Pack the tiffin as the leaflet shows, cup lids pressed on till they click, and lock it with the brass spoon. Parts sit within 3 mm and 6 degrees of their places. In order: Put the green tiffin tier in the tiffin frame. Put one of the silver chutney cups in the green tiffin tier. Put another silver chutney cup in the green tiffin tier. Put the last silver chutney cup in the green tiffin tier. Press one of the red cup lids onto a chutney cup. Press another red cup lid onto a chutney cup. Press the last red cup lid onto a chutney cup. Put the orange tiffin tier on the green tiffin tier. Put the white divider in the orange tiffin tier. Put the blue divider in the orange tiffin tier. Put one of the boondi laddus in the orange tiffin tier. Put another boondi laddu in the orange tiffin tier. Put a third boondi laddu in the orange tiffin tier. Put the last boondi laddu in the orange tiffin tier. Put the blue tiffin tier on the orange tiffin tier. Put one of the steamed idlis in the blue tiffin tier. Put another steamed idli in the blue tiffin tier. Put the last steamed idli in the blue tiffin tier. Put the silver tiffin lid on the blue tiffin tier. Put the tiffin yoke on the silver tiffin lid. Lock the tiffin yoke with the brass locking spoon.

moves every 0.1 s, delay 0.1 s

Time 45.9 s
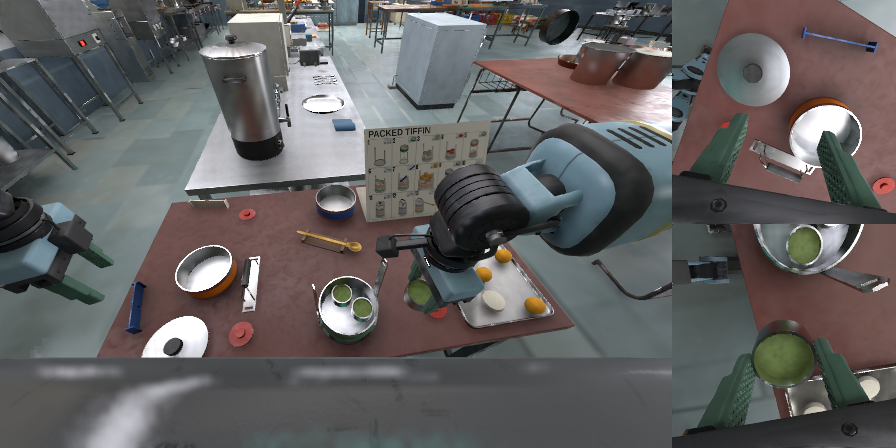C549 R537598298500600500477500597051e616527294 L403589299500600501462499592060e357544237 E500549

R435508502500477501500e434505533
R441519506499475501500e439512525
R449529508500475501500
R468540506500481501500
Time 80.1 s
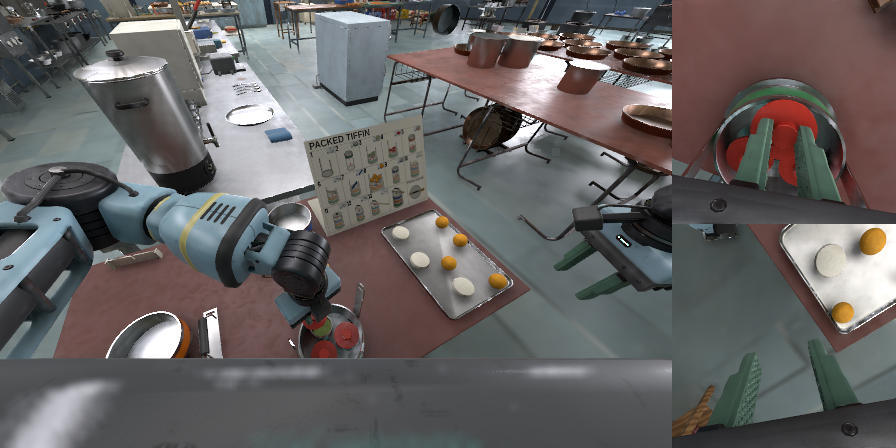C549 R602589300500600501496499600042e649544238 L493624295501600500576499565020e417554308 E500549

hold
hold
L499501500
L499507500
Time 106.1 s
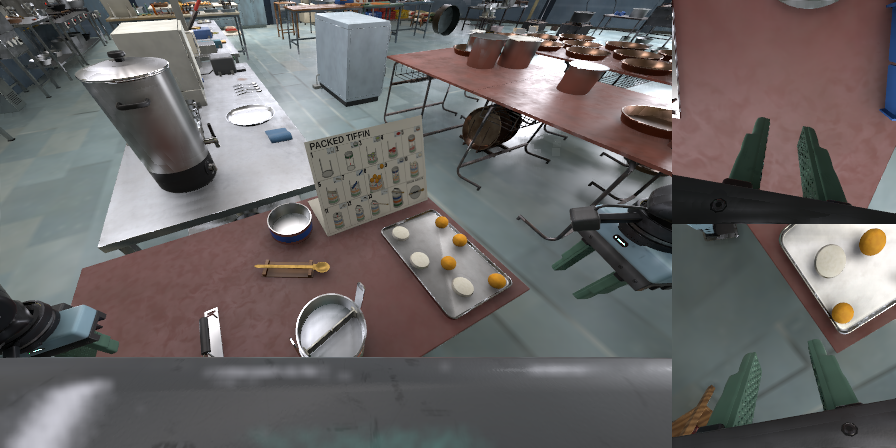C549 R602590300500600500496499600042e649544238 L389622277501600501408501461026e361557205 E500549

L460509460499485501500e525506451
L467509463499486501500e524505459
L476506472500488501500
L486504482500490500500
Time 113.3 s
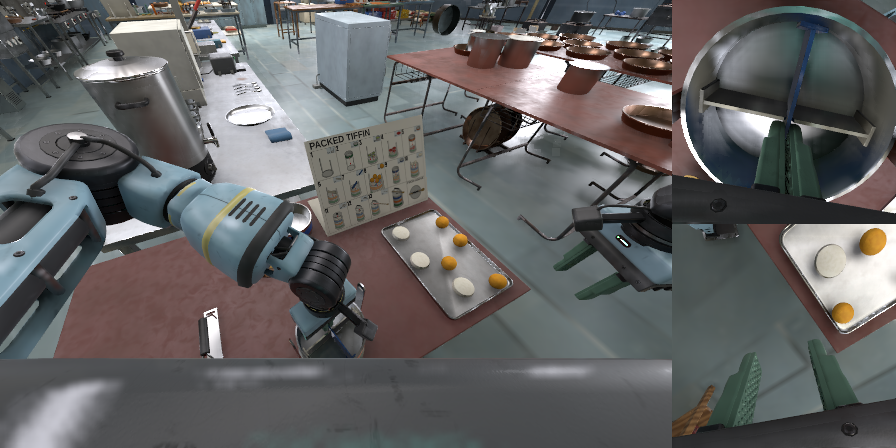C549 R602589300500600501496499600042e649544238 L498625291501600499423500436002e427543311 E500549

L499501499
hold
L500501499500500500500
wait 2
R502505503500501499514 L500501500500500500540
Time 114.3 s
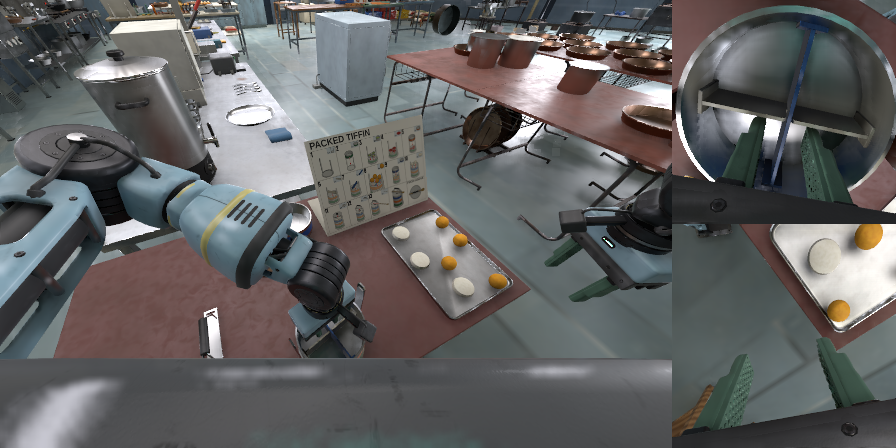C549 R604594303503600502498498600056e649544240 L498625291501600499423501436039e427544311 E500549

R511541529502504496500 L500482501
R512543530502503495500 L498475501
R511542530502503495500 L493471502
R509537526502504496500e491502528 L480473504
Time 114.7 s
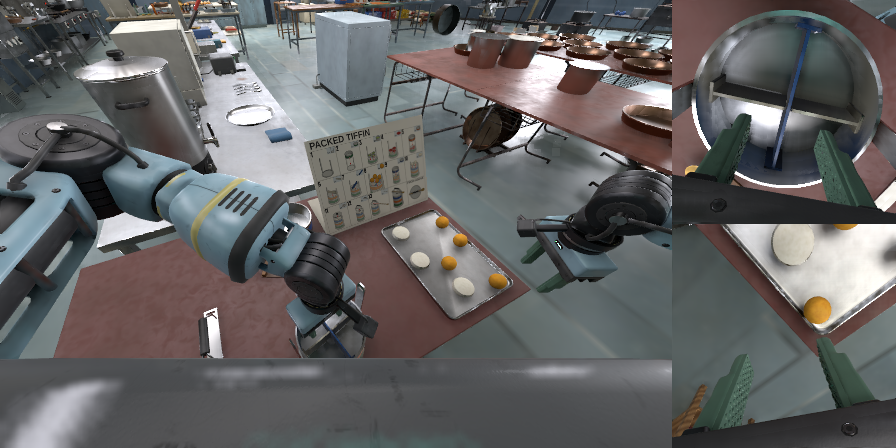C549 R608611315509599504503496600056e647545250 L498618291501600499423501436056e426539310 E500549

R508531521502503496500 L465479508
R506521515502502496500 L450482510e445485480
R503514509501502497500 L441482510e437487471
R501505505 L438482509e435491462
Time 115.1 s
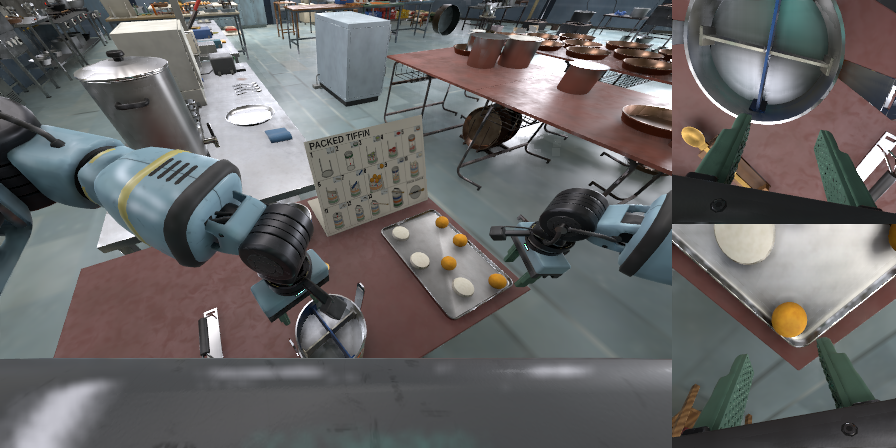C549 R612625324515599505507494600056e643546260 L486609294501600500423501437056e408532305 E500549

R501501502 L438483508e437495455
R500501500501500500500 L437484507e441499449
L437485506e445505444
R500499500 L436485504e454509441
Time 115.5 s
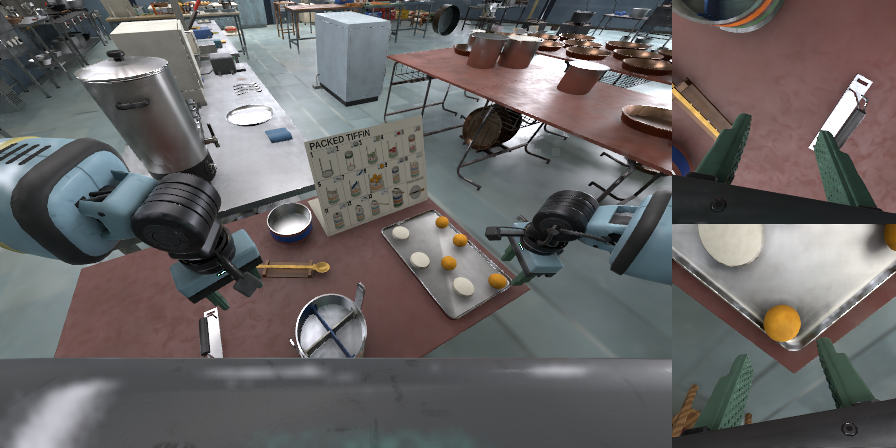C549 R612627326517598506508493599056e643547262 L456601298502600500423501437056e380530285 E500549

L436485503e461511439
L436485501
L437485500
L442487499
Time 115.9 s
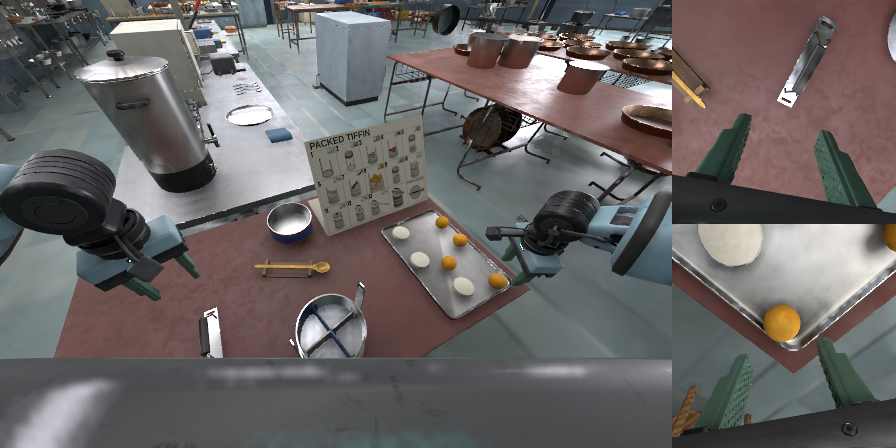C549 R612627326517598506508492599056e643547262 L428594300501600501423502437056e362535257 E500549

L450489498
L463492497
L476495498
L488498499
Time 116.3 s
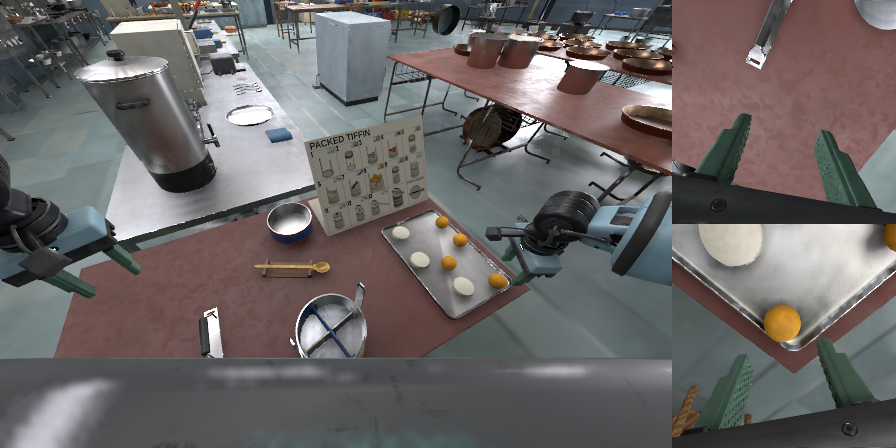C549 R612627326517598506508492599056e643547262 L407589299501600501423501437056e357543239 E500549

hold
hold
hold
R501507500
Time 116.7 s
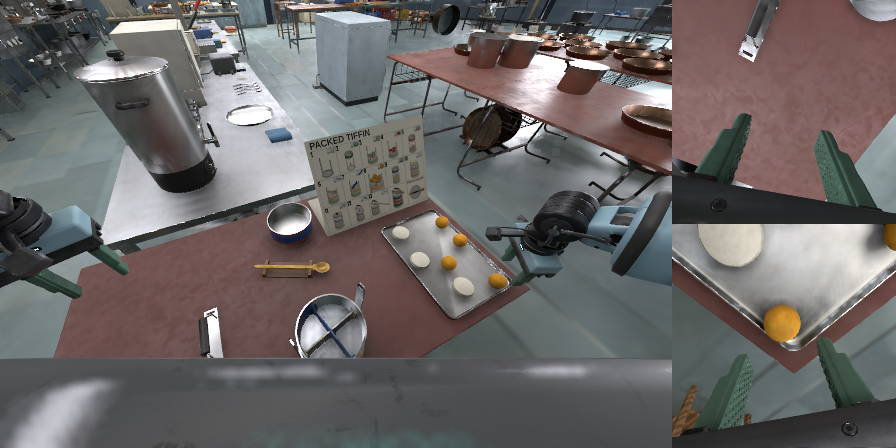C549 R612627326517598506508492599056e643547262 L403588298500600501423501437056e357543237 E500549

R502514501
R504521501
R505524502
R504522501
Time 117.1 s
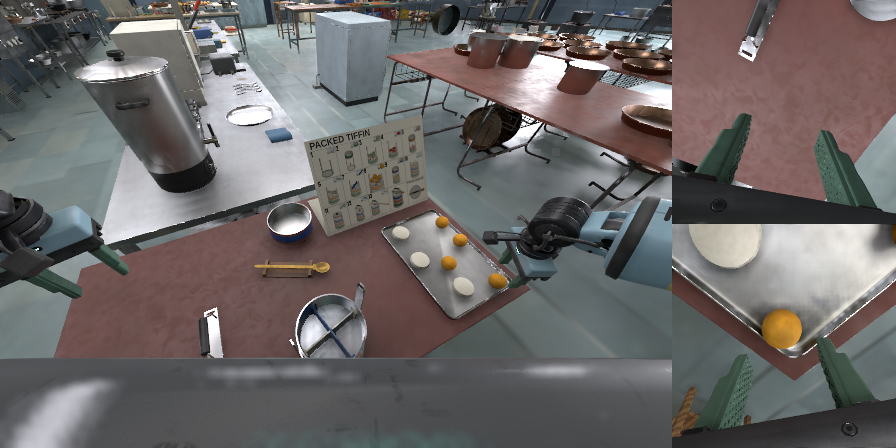C549 R613632326517598506508492599056e642548263 L403589298500600501423501436056e357543237 E500549

R503518501
R502515501
R502512501
R502507500
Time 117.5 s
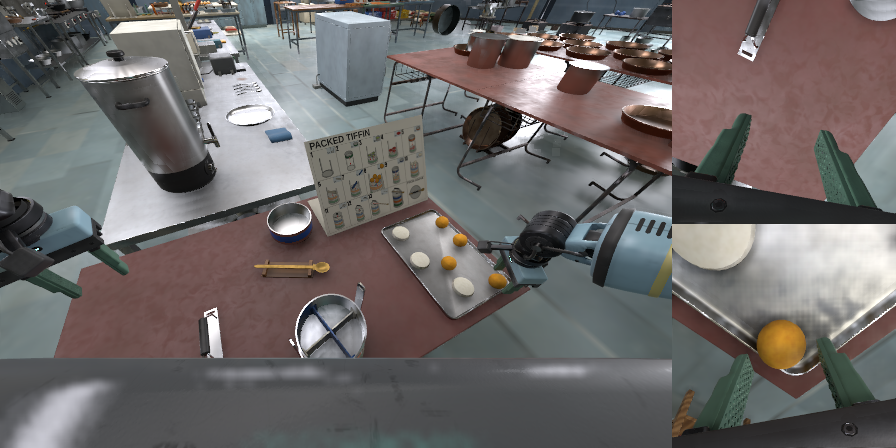C549 R615641327517598506508493599056e641551265 L403588298500600501423501436056e357543237 E500549

hold
R500500500
hold
R500500500500500500497
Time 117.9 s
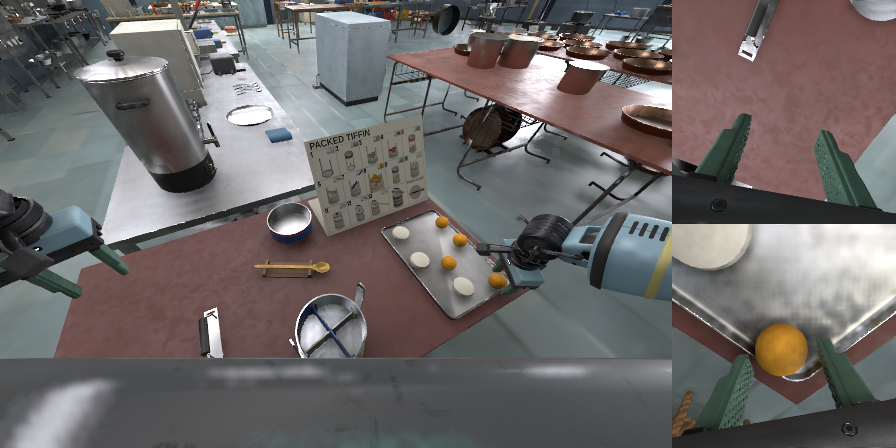C549 R615643327517598506508492599056e641552265 L403588298500600501423501436056e357543237 E500549

hold
R500500500500500500497
hold
R500500500500500500497
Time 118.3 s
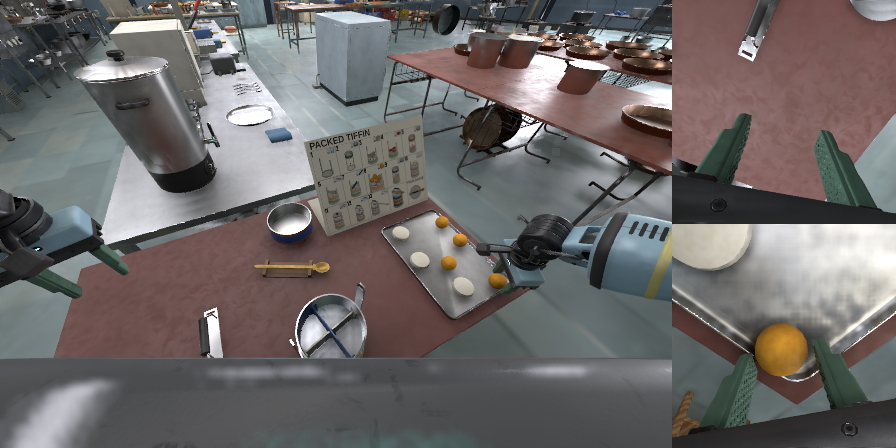C549 R615643327517598506508492599050e641552265 L403588298500600501423501436056e357543237 E500549

hold
R500500500500500500497
hold
R500500500500500500497
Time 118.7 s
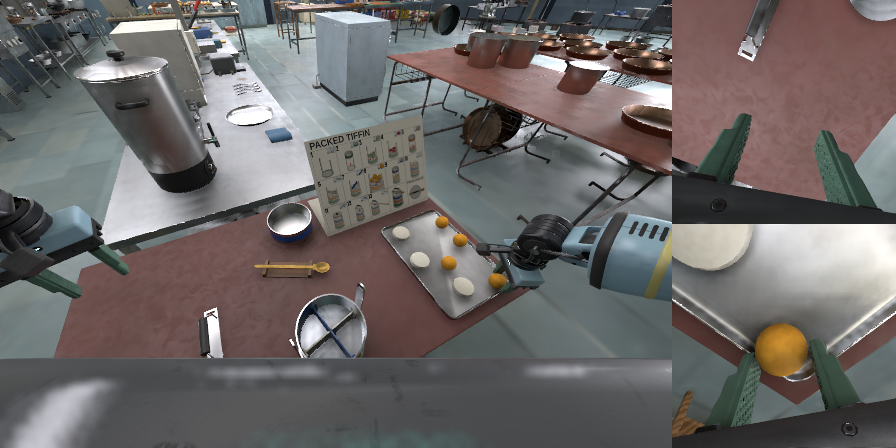C549 R615643327517598506508492599044e641552265 L403589298500600501423501436056e357543237 E500549

hold
R500500500500500500497
hold
R500499500
R500492500500500500497
R498483500
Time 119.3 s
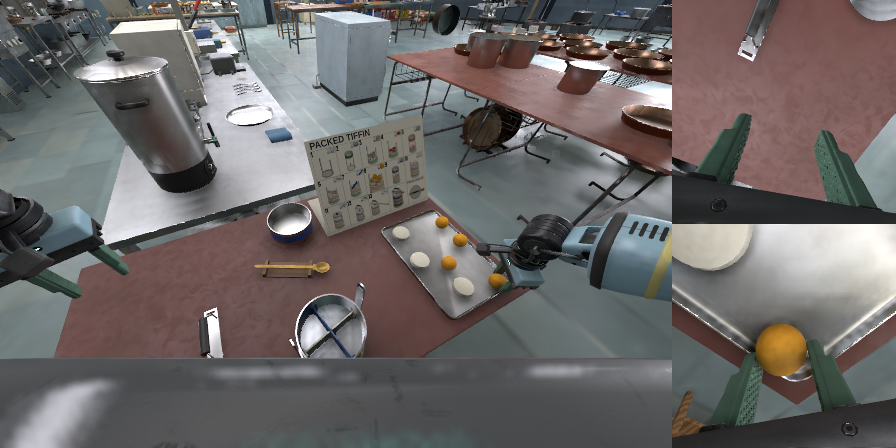C549 R615643327517598506508492599040e641552265 L403589298500600501423501436056e357543237 E500549

R493475498
R485471495
R472468491e500488501
R460466487
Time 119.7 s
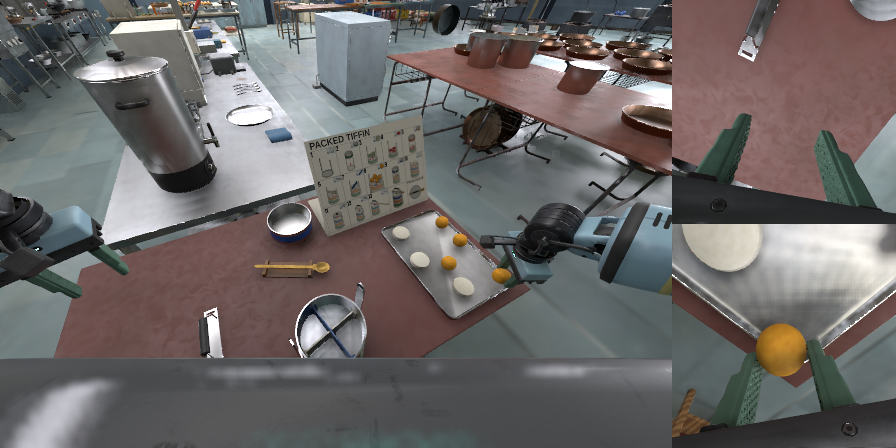C549 R612633326517598506508492599039e642549263 L403588298500600501423501436056e357543237 E500549

R452466485
R449468483
R449469482
R448469482e484486527
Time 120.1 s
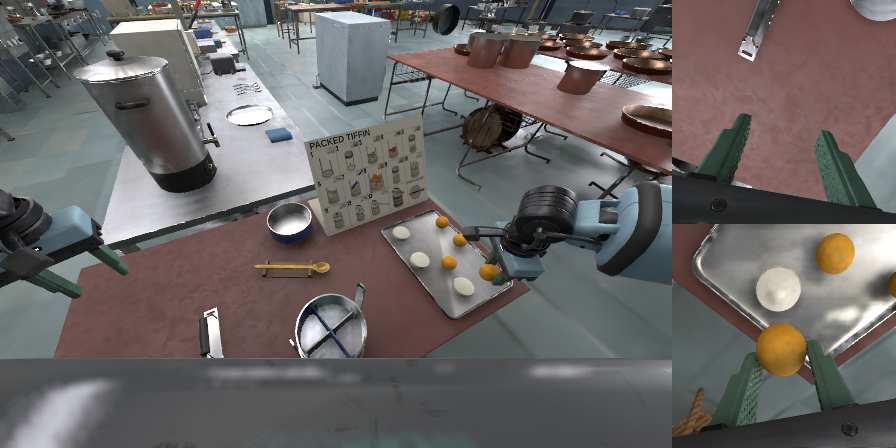C549 R592618319517598506508492599039e640544267 L403588298500600501423501436056e357543237 E500549

R447470481499499501500e479484531
R447472481e475484533
R446474481e470484536
R445474480500499500500e462482538
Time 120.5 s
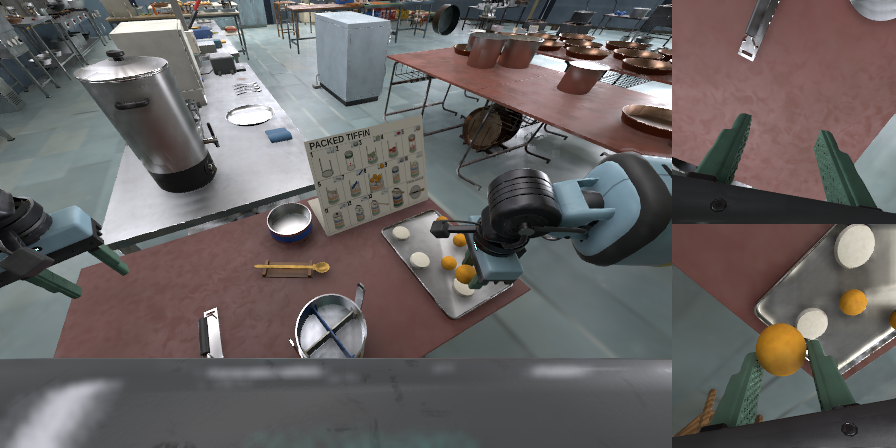C549 R569605311516598506507493599039e631538280 L403588298500600501423500436056e357543237 E500549

R445476479e456482538
R444477479e451481536
R444481479499499500500e446482533
R443483479499498501500e441483528
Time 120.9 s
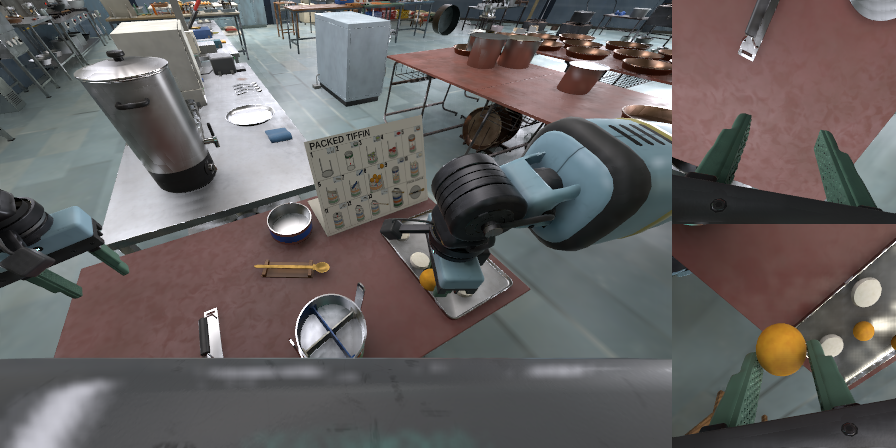C549 R548595303517598507506492599039e612530297 L403589298500600501423500436056e357544237 E500549

R442489478e437487524
R443498478499499501500e436494520
R450513480500498500500
R460527484500498500500
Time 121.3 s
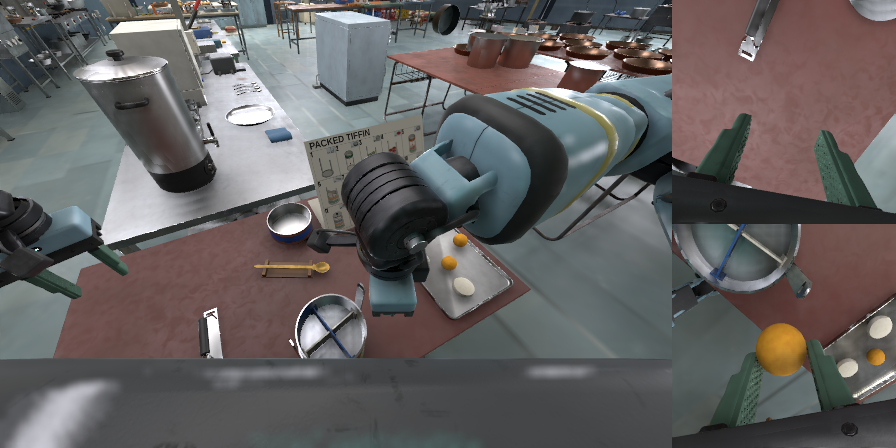C549 R523589292516599506505493600039e585524307 L403588298500600501423500436056e357543237 E500549

R477538491
R491542497500499501500
R498535500
R500522500
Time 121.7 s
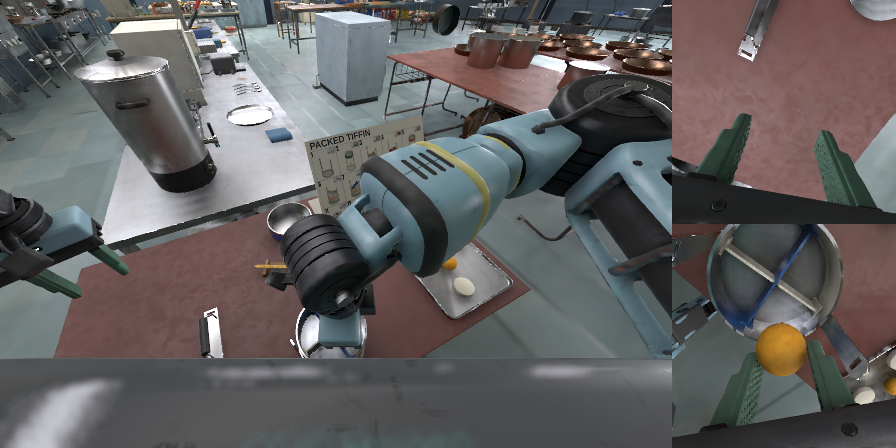C549 R508604286517598506502493600039e569532311 L403589298500600501423500436056e357543237 E500549

R500510500
R500503500
hold
hold
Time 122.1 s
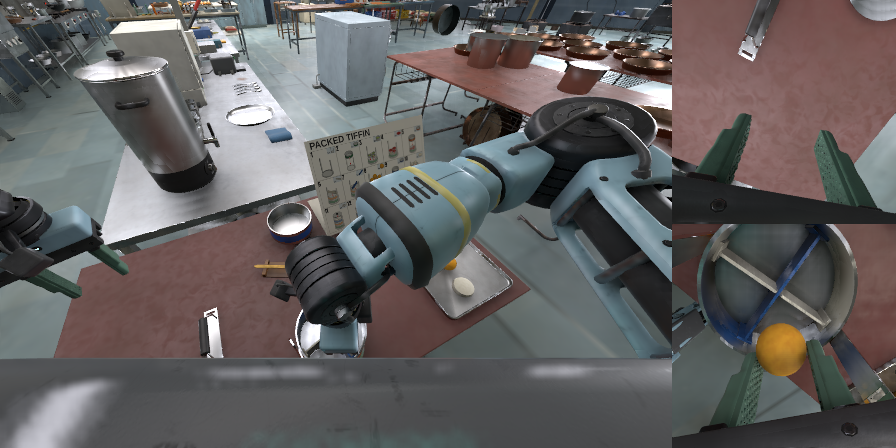C549 R508610287516598506502493600039e568536312 L403588298500600501423501436056e357543237 E500549

R502506501
R503513501
R503517502
R503519502
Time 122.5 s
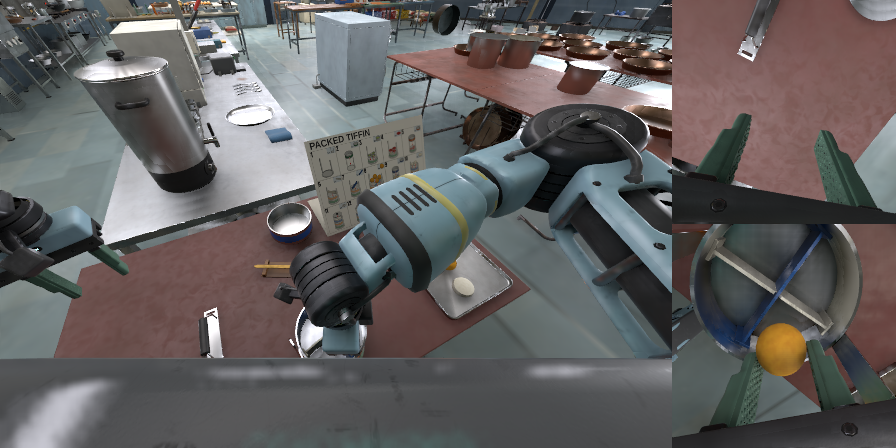C549 R509614287516599506502493600039e569538312 L403588298500600501423501436056e357543237 E500549

R503520502e502509501
R504520501e501509500
R503518501e501509500
R503516501e501509500
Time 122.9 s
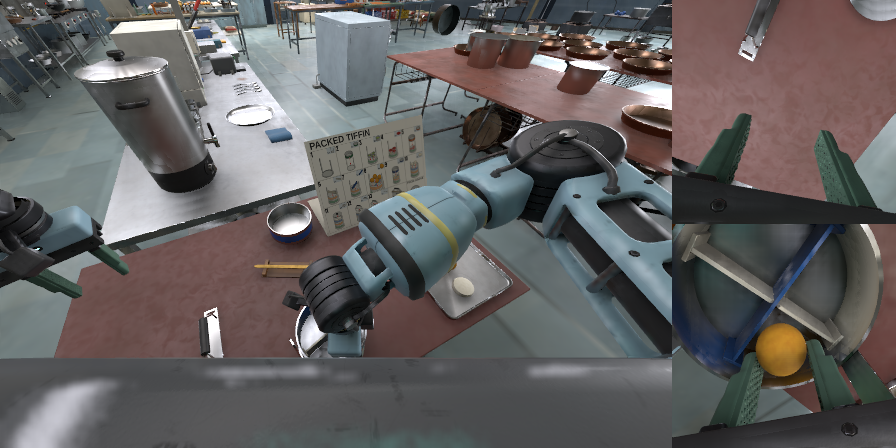C549 R510623288516599506502493600039e569543313 L403589299500600501423501436056e357543237 E500549

R502512501
R501509500
R501505500
hold
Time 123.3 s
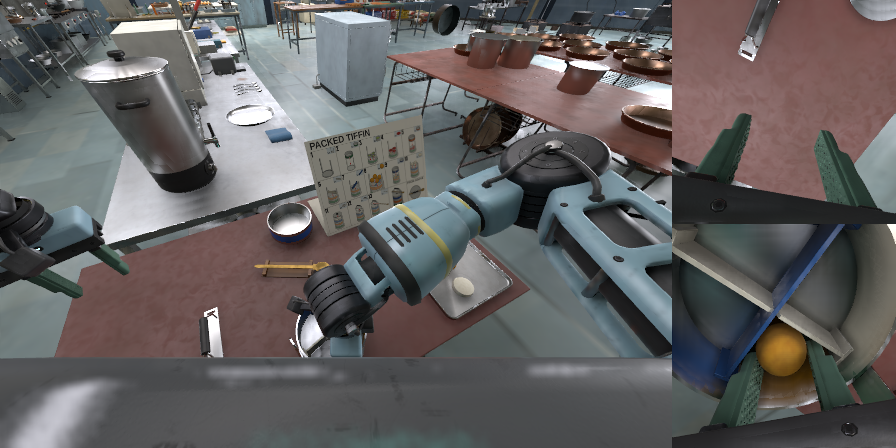C549 R511627288516598507502493600039e569546313 L403589299500600501423501436056e357543237 E500549

hold
R501501500500500500505
hold
hold
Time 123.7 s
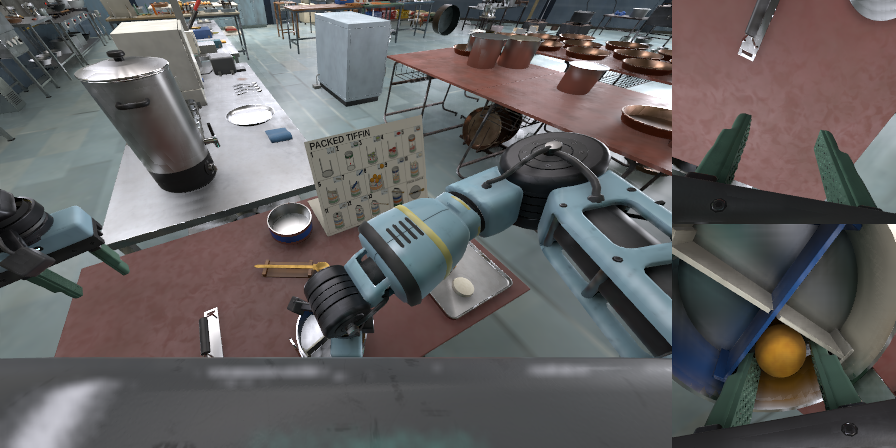C549 R511628288516598507502493600044e569546313 L403589299500600501423501436056e357543237 E500549

R500500500
R499495500
R498488500
R497479499
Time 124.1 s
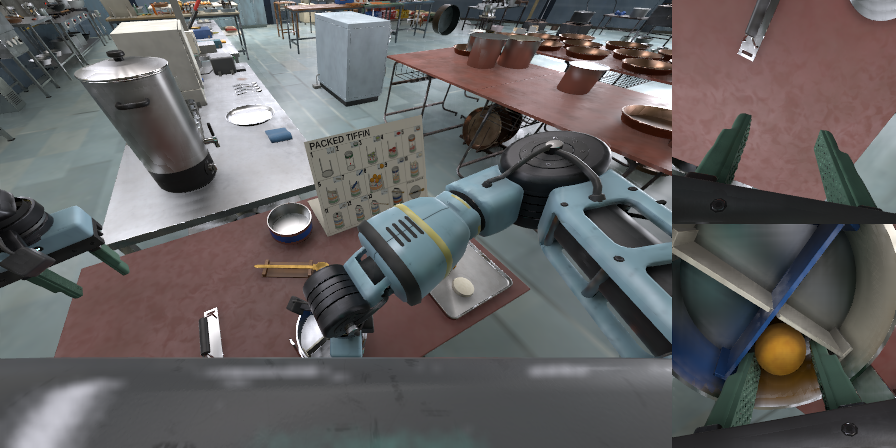C549 R511626288516598507502493600044e569546313 L403589299500600501423501436056e357543237 E500549

R495471498
R494465498
R495464498
R503463497499501501500
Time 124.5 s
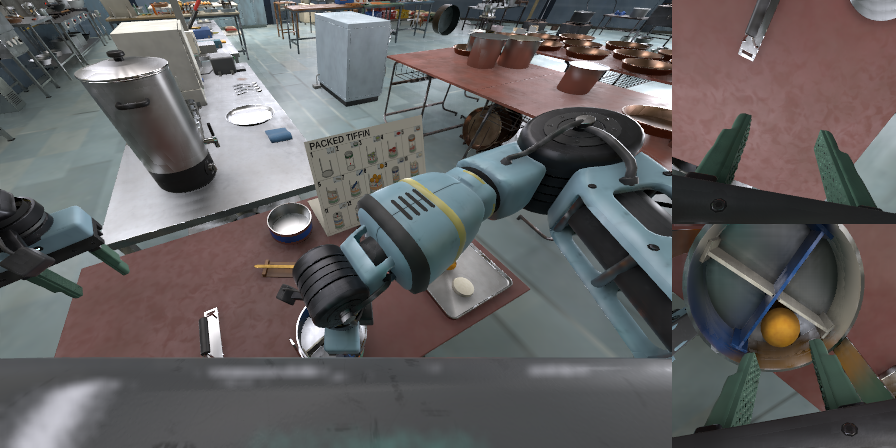C549 R509613287516599507502493600044e569539312 L403589299500600501423501436056e357543237 E500549

R515462495499502503500
R530471499498503504500e544482491
R545488506498505506500e565494485
R553503514498505507500
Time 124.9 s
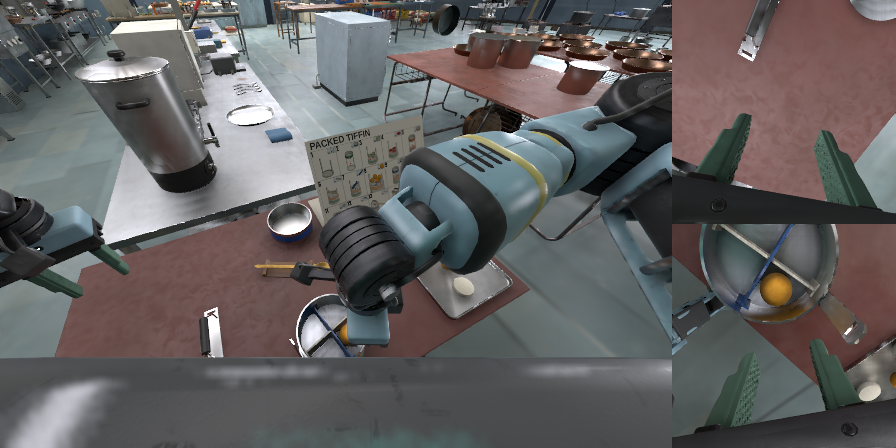C549 R518599287511599504506495600044e580530310 L403589299500600501423501436056e357543237 E500549

R554513522498504506500
R552517528498504505500
R550520532498504505500
R547521536498504505500e548515460
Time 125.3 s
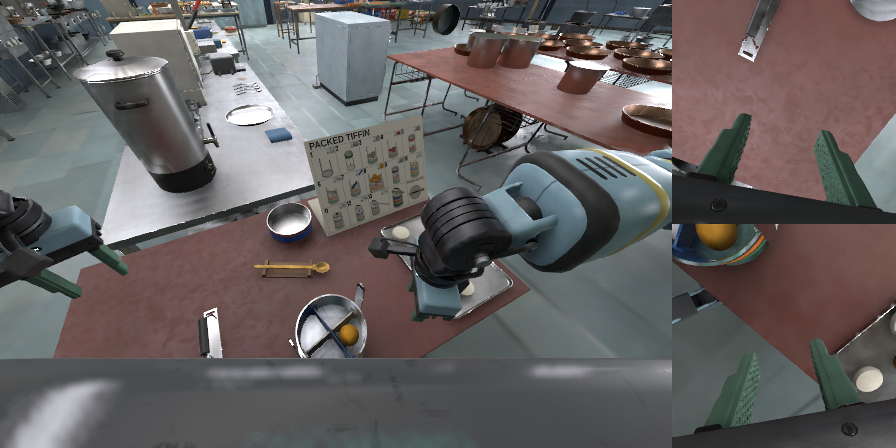C549 R541605297501600501513499599044e613536297 L403588298500600501423501436056e357543237 E500549

R545522538499504505500e536512465
R544522540500504505500e527512470
R543522541499503504500e518512478
R541520543499503504500e511509486
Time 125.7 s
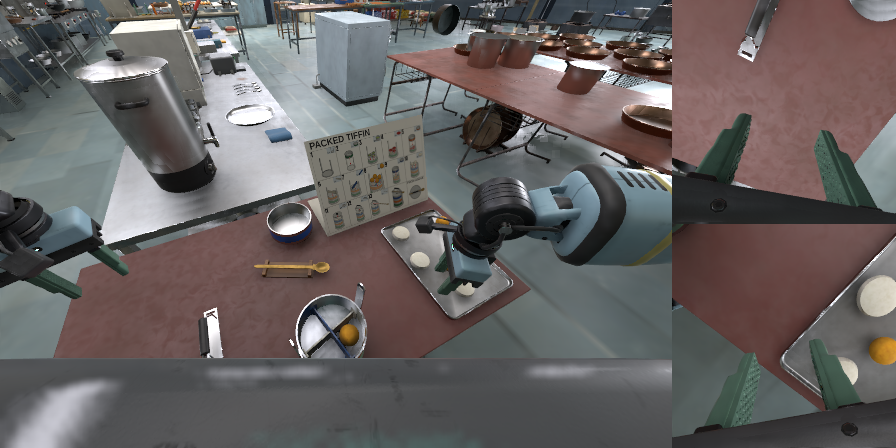C549 R561614315493600499519502598044e631543281 L403588298500600501423501436056e357544237 E500549

R540522544499503505500e505509493
R537520543500503505500
R532515540501503504500
R524514531500503504500
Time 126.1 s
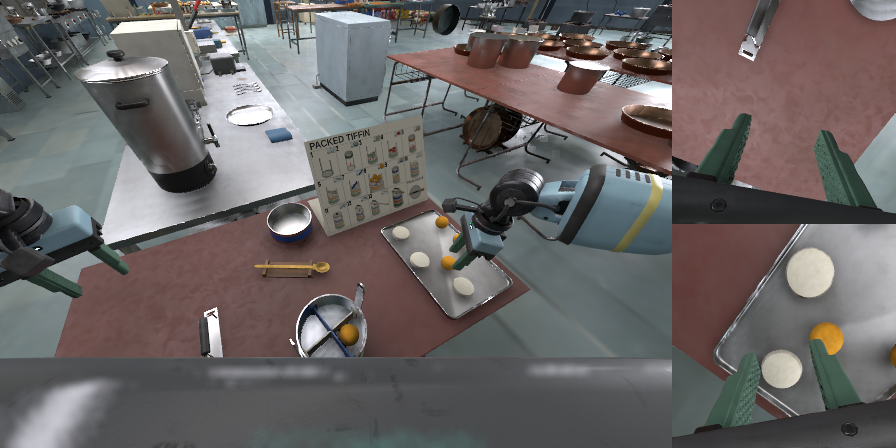C549 R577622332487599498522505597044e634547277 L403588299500600501423501436056e357543237 E500549

R514509522500502503500
R507505513500502502500
R503502505
R500500501
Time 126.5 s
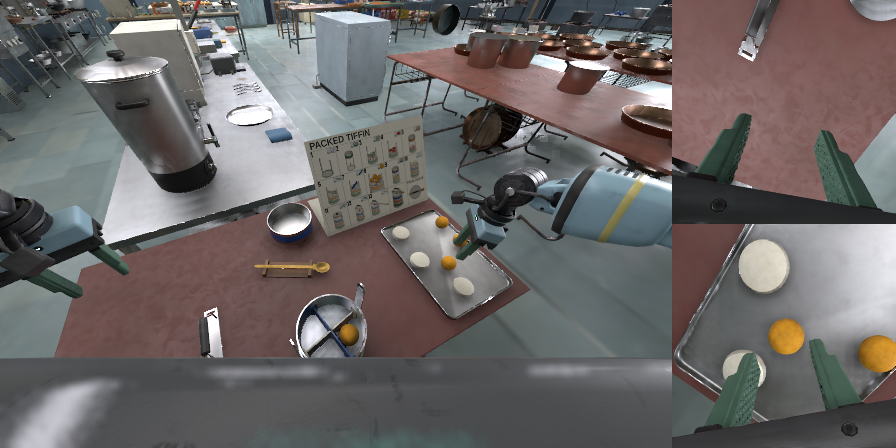C549 R585627342482598498526507596044e632550279 L403589299500600501423501436056e357543237 E500549

hold
hold
hold
R498506500500500500512
R497514500
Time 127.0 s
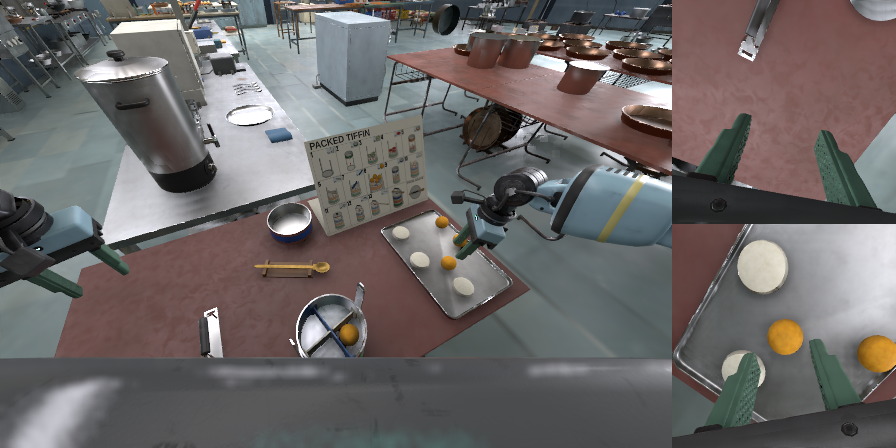C549 R585627342482598498526507596044e632550280 L403589299500600501423501436056e357543237 E500549

R496521499
R496524500
R496522500
R496518499
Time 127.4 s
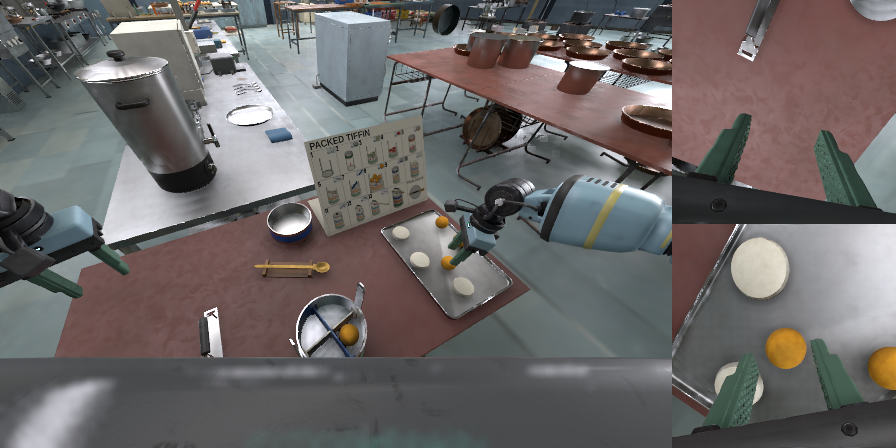C549 R583635342482598498526507596054e630553281 L403589299500600501423501436056e357543237 E500549

R497515499
R498513500
R499508500
hold
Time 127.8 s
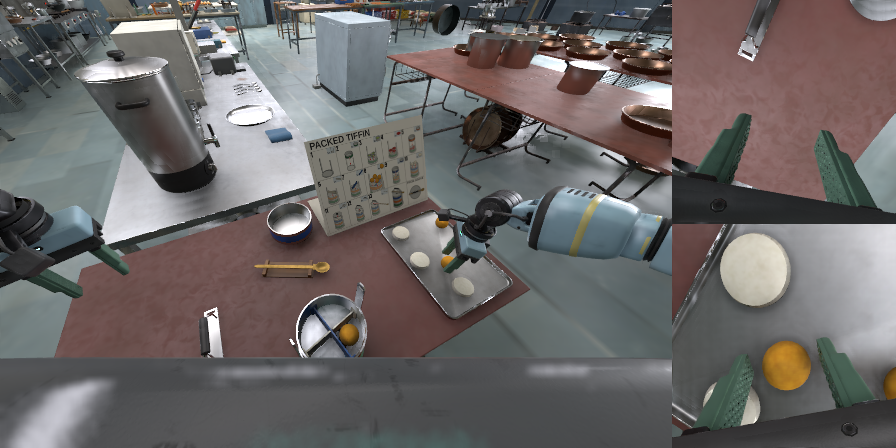C549 R582642342482598498526507596056e629557283 L403589299500600501423501436056e357543237 E500549

hold
R500499500500500500497
hold
R500500500500500500497
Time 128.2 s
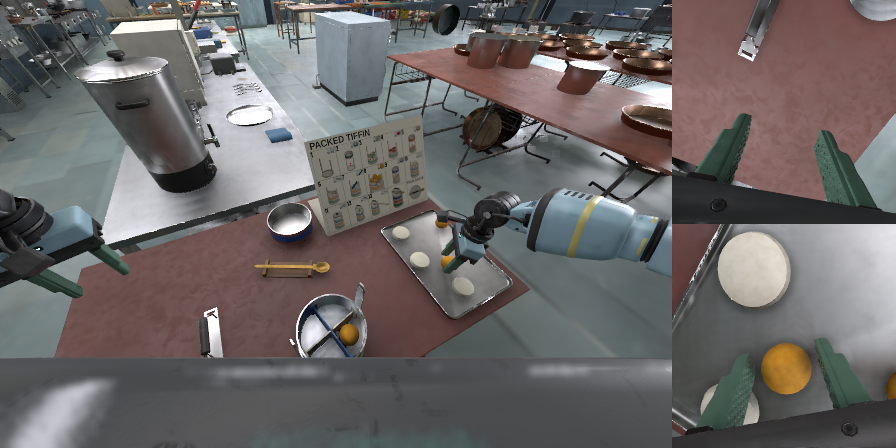C549 R582643342482598498526507596053e629557283 L403589299500600501423501436056e357543237 E500549

hold
R500500500500500500497
hold
R500500500500500500497
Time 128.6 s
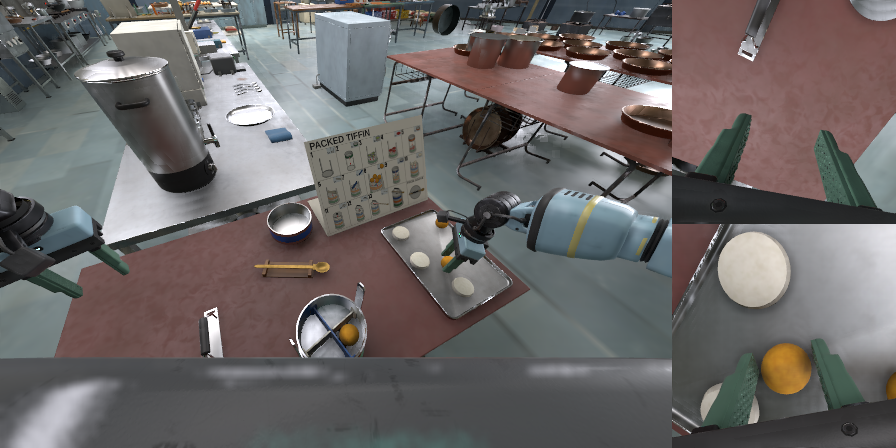C549 R582643342482598498526507596047e629557283 L403589299500600501423501436056e357543237 E500549

hold
R500500500500500500497
hold
R500500500500500500497
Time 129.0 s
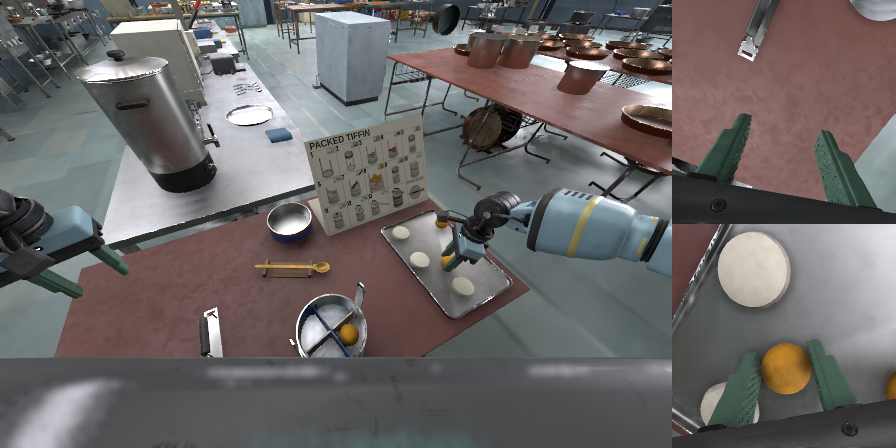C549 R582643342482598498526507596040e629557283 L403589299500600501423501436056e357543237 E500549

hold
R500499500500500500497
R500492500e502493500
R499483500
R493477500500499500500
R484474501
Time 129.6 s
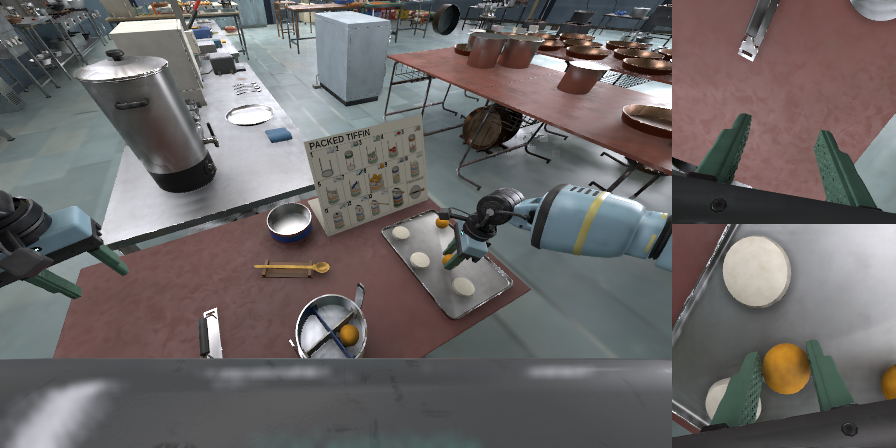C549 R581639341482598498526507596038e629554282 L403588298500600501423500436056e357543237 E500549

R468474500500498500500
R454475499
R445476496500497500500e480489521
R443478493500497500500e476489523
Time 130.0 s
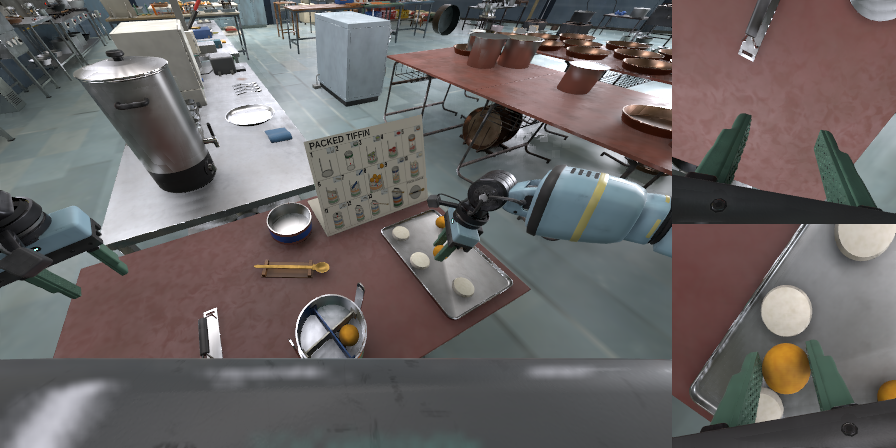C549 R568628341482598498524506597038e626550286 L403588298500600501423501436056e357543237 E500549

R442480489500497500500e474491523
R442482485500497500500e472492523
R442482481500497500500
R443483478500497501500
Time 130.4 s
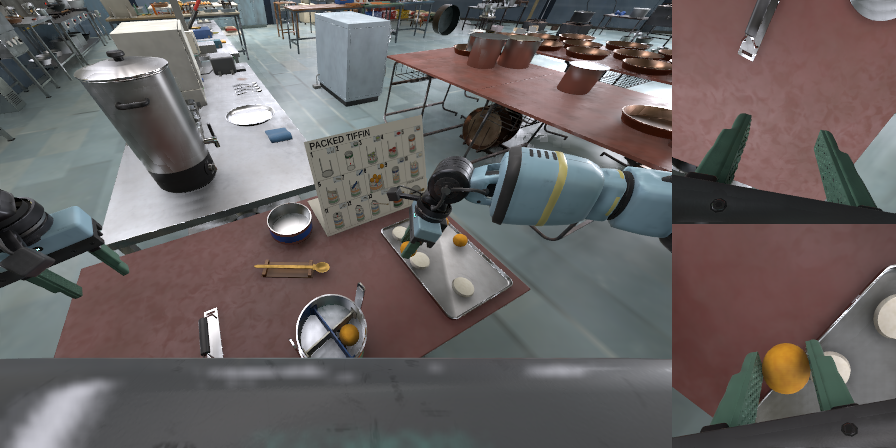C549 R543619337482598497519506598038e615546297 L403589298500600501423500436056e357543237 E500549

R444486474499496501500
R446488469499496500500
R449490464500496500500e464492516
R452492461500496500500e464491514
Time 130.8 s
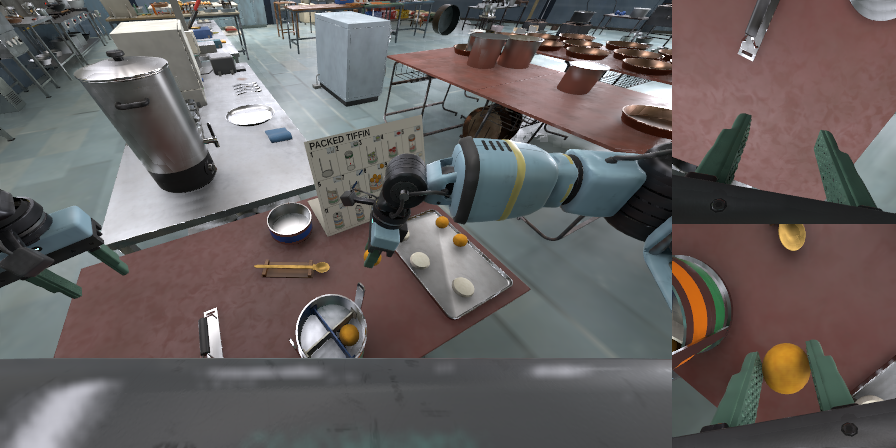C549 R518612325482598495514507599038e600544305 L403588298500600501423500436056e357543237 E500549

R456494457500496500500
R460497454500496501500
R468499454500496501500
R476501458500496500500
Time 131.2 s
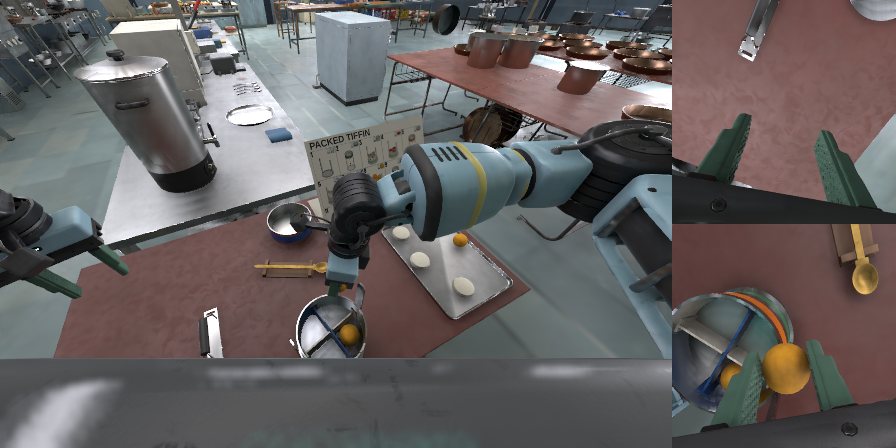C549 R500610308483598495508507599038e584541310 L403588298500600501423500436056e357543237 E500549

R484501469500496500500
R491501480499497501500
R497501490
R500501497500499500500
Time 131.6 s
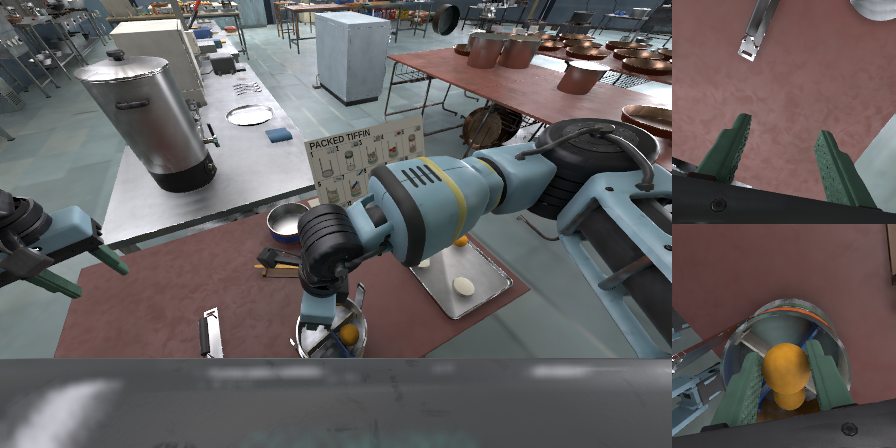C549 R491610292483598494503507600038e574542312 L403588298500600501423501436056e357543237 E500549

hold
hold
R499506500
R499512500
